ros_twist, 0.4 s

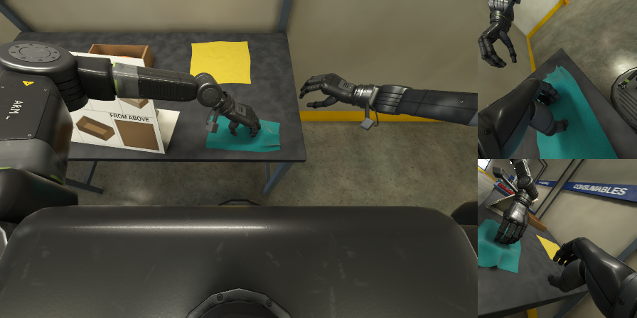R 477 -234 108, 30 51 -81, 41 70 59, 29, tips 15 25 124, 21 69 125, 4 69 125, -13 70 121, -28 72 109. L 394 -17 22, 0 1 -100, 2 100 1, 46, tips 15 -16 124, 21 -78 125, 4 -77 125, -13 -78 122, -27 -80 109. Base. Head 0 66. Camera 60 -2 573, 39 0 -92, 0 -100 0

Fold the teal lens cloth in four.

right_twist: {linear: {x: 0.000, y: 0.000, z: 0.000}, angular: {x: 0.00, y: 0.00, z: 0.00}}
right_gripper: {position: 0.029}
right_thumb: {thumb_x: 0.000, thumb_y: 0.000, thumb_z: 0.000}
right_index: {index_x: 0.000, index_y: 0.000, index_z: 0.000}
right_middle: {middle_x: 0.000, middle_y: 0.000, middle_z: 0.000}
right_ring: {ring_x: 0.000, ring_y: 0.000, ring_z: 0.000}
right_little: {little_x: 0.000, little_y: 0.000, little_z: 0.000}
left_twist: {linear: {x: -0.001, y: 0.001, z: -0.017}, angular: {x: 0.00, y: 0.00, z: 0.00}}
left_gripper: {position: 0.046}
left_thumb: {thumb_x: 0.000, thumb_y: 0.000, thumb_z: 0.000}
left_index: {index_x: 0.000, index_y: 0.000, index_z: 0.000}
left_middle: {middle_x: 0.000, middle_y: 0.000, middle_z: 0.000}
left_ring: {ring_x: 0.000, ring_y: 0.000, ring_z: 0.000}
left_little: {little_x: 0.000, little_y: 0.000, little_z: 0.000}
cmd_vel: {linear: {x: 0.000, y: 0.000}, angular: {z: 0.000}}
head: {pan: 0.00, tilt: 0.00}
